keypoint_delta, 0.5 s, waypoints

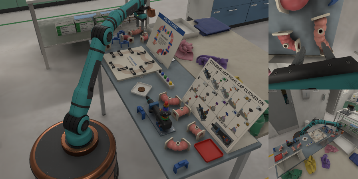R 45 917 1957, 0 100 0, -61 0 79, 53. Base. Camera 1848, 0 63 78, 100 0 0

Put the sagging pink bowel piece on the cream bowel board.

R475510515 B500501500
